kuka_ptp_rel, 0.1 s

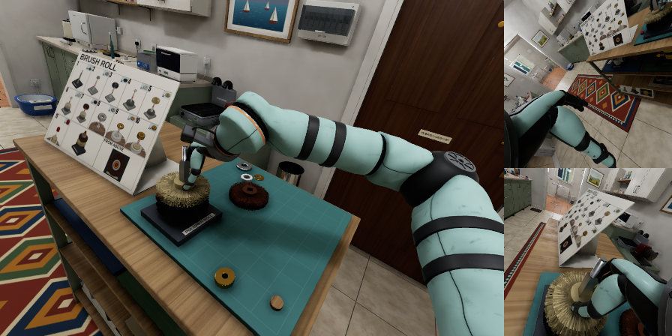R joints 111 78 -76 105 -121 71 -122, 627 -180 974, 7 37 -93, 98 -19 0, 22, tips 13 16 105, 13 61 105, 6 38 53. L joints 13 102 68 127 161 -135 102, 343 319 1100, 0 0 -100, -100 0 0, 81, tips 13 10 103, 18 -89 104, 3 -90 105. Torso joints 114. Base. Head -33 14. Camera 242 -51 1239, 70 -53 -48, -52 -84 17

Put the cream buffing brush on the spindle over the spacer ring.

R: GRIP(6.1)
R: SET_thumb({thumb_x -0.4, thumb_y -2.5, thumb_z 1.0})
R: SET_index({index_x -0.5, index_y 2.8, index_z 1.4})
